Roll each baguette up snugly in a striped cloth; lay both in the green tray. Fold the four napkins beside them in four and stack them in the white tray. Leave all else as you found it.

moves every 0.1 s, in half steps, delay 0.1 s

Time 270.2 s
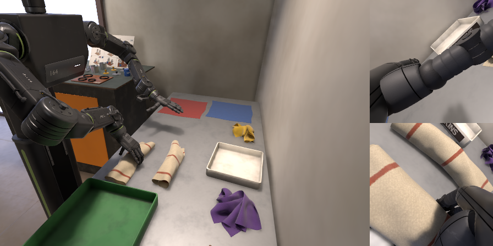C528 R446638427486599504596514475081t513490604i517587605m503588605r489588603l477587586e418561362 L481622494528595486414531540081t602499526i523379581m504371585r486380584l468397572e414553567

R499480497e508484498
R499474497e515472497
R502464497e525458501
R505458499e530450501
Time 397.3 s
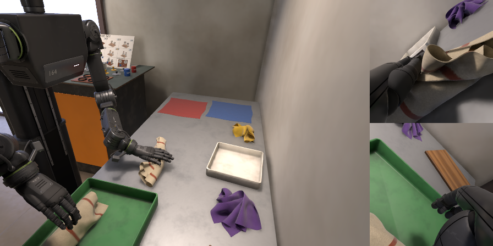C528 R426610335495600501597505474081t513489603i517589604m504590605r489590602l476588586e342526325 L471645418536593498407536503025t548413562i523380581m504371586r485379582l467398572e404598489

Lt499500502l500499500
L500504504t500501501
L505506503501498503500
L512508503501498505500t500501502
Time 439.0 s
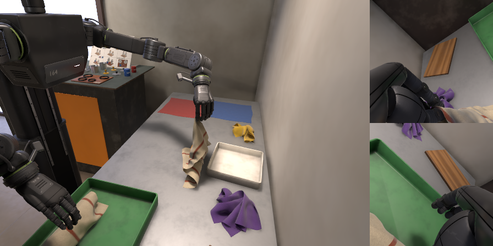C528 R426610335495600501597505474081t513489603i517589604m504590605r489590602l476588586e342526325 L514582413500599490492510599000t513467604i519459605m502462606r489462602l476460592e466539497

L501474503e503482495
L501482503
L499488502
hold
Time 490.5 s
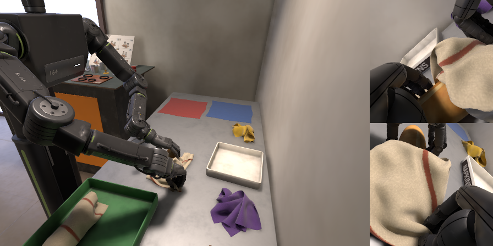C528 R493641393501600502557498582000t512529605i518542605m505542606r489538602l477540592e418560361 L488638425529596496405529513048t513490604i519428605m503430605r489429602l477426592e440582502

L500498512
L500498516
L502498520
L502498520
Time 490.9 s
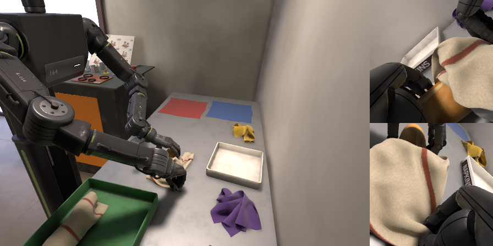C528 R493641393501600502557498582000t512529605i518542605m505542606r489538602l477540592e418560361 L488638427529596496405529513048t513490604i519428605m503430605r489429602l477426592e440582504

L502498520
L501498522e506492517
L503498523
L501498522
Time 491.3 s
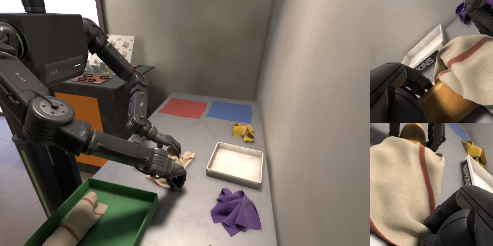C528 R493641393501600502557498582000t512529605i518542605m505542606r489538602l477540592e418560361 L488638430529596496405529513048t513490604i519428605m503430605r489429602l477426592e440581507

L502498520
L500498519
L501498514
L500498512
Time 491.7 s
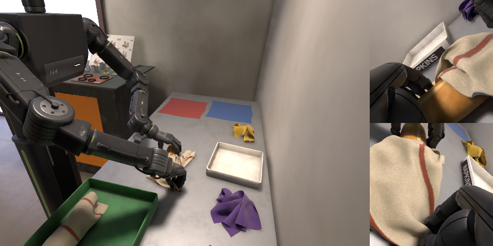C528 R493641393501600502557498582000t512529605i518542605m505542606r489538602l477540592e418560361 L489638434529596496405529513048t513490604i519428605m503430605r489429602l477426592e440580510

L499498509
hold
hold
hold
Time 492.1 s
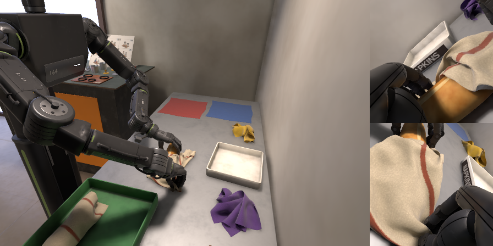C528 R493641393501600502557498582000t512529605i518542605m505542606r489538602l477540592e418560361 L489638435529596496405529513048t513490604i519429605m503430605r489429602l477426592e440580512

hold
hold
hold
L500498500
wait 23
Lm500513497
hold
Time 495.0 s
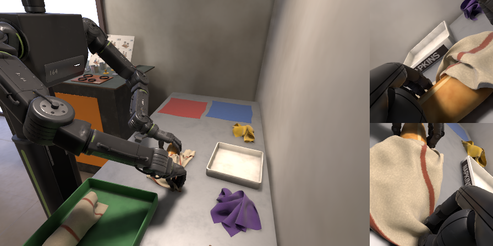C528 R493641393501600502557498582000t512529605i518542605m505542606r489538602l477540592e418560361 L489638435529596496405529513048t513490604i519429606m503430605r489429602l477426592e440580511

Lr501505500
hold
hold
hold
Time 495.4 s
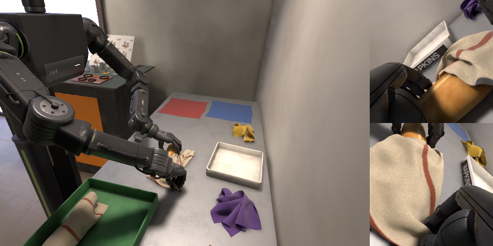C528 R493641393501600502557498582000t512529605i518542605m505542606r489538602l477540592e418560361 L489638435529596496405529513047t513489604i519429606m503431605r490430602l477426592e440580512

hold
hold
hold
hold
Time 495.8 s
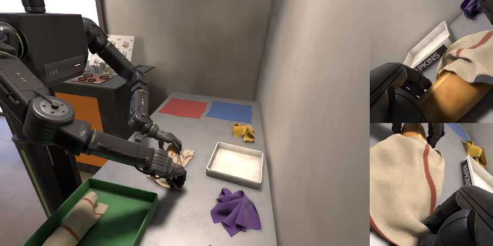C528 R493641393501600502557498582000t512529605i518542605m505542606r489538602l477540592e418560361 L489638435529596496405529513047t513489604i519429606m503431605r490430602l477426592e440580511

Li498524495
hold
hold
L499498502
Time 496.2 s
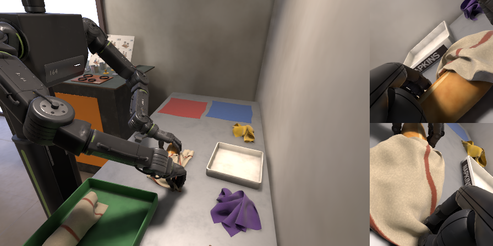C528 R493641393501600502557498582000t512529605i518542605m505542606r489538602l477540592e418560361 L489638435529596496405529513047t513489604i518429606m502431605r490430602l477426592e440580512

L498498503
L499500506
L499500509
L501498514
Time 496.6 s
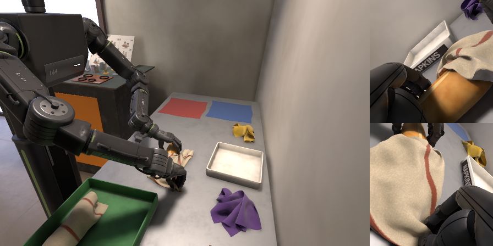C528 R493641393501600502557498582000t512529605i518542605m505542606r489538602l477540592e418560361 L489638436529596496405529513047t513489604i518429605m502431605r490430602l477426592e440580512

L502498517
L500498519
L500498519
L500498519
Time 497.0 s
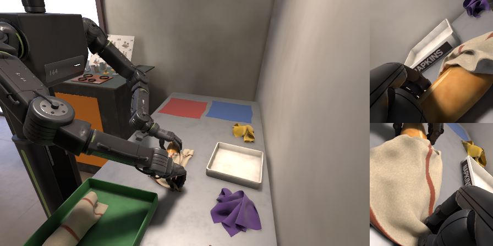C528 R493641393501600502557498582000t512529605i518542605m505542606r489538602l477540592e418560361 L489638438529596496405529513047t513489604i518429605m502431605r490430602l477426592e440580514

L502498520
L502498520
L502498520
L500498519
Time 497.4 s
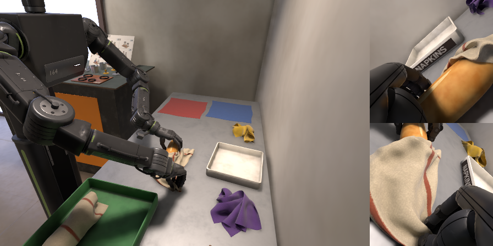C528 R493641393501600502557498582000t512530604i518542605m505542606r489538602l477540592e419560361 L490638441529596496405529513047t513489604i518429605m502431605r490430602l477426592e440579517

L502498520
Ri498480490 L501498522
L502498520
Rt505535481 L502498520e505490515
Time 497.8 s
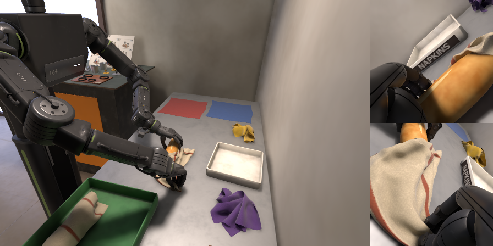C528 R493641393501600502557498582000t512530604i518543606m505542606r489538602l477540592e419560361 L490638444529596496405529513046t513489604i519429605m503431605r490430602l477426592e439579520

Rm500488494 L503496518
L503498515
L500498512
Ri498477489
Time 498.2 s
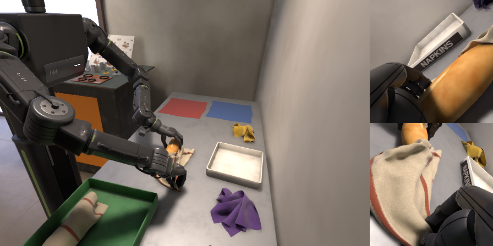C528 R493641393501600502557498582000t513531604i518545606m503543606r489538602l477540592e419560361 L491638447529596496405529513046t513489604i519429605m503431605r490430602l477426592e440577522

Rt505534481
hold
Rm502487493
hold
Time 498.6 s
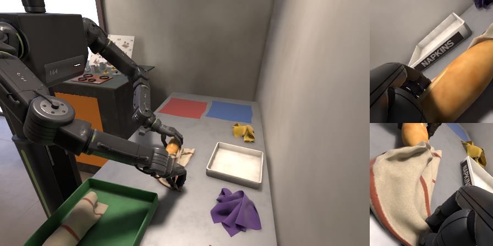C528 R493641393501600502557498582000t513531604i517545606m502542606r489538602l477540592e419560361 L490637447529596496405529513046t514488604i519429605m503431605r490430602l477426592e440577523

hold
hold
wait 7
L500498507
L501498510
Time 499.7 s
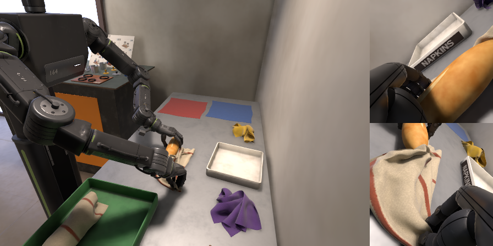C528 R493641393501600502557498582000t513531604i517545606m503543606r489538602l477540592e419560361 L490637447529596496405529513046t514488604i519429605m503431605r490430602l477426592e440577523

L503498515
L501498522
L502496529
L503496534
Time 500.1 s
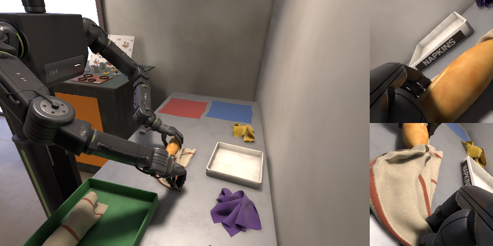C528 R493641393501600502557498582000t513532604i517545606m503542606r489538602l477540592e419560361 L491637449529596496405529513046t513489604i520429606m503431605r490430602l477426592e440577524

Rt504534481i498476488 L505496538
L506496541
L505496542
L505494547
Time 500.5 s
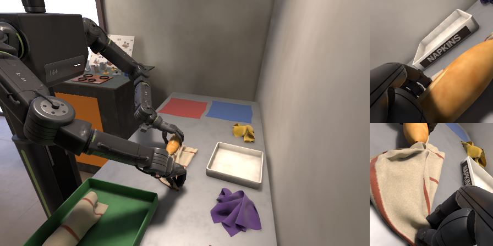C528 R493641394501600502557498582000t518536604i518548607m503542606r489538602l477540592e419560361 L491637453529596495405529514046t513488604i521429606m503431605r490430602l477426592e439575528

L501494545500500500500
L501494549500502500500e497478540
L500496556500504500500e494474545
L498496562500506500500e491470550
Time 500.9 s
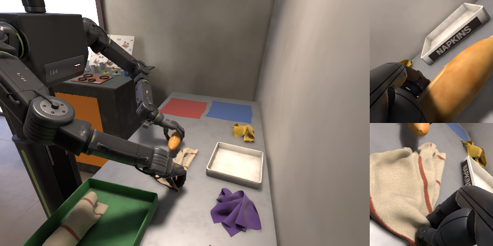C528 R493641393501600502557498582000t518536603i518548607m503542606r489538602l477540592e418560361 L492636462529596496405529514044t514487604i519431605m502431605r490430602l477426592e438573535

L498496566500506500500e487468553
L497496568500506500500
L497496568500506500500
L497496568500506500500
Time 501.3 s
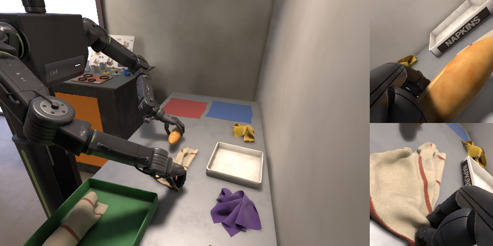C528 R493641393501600502557498582000t518536603i518548607m503542606r489538602l477540592e418560361 L492636472529596495406529517044t514487604i519431605m502431605r490430602l477426592e436567544

L498498566500506500500
L500498563500506500500
L501500557500506500500
L501502549
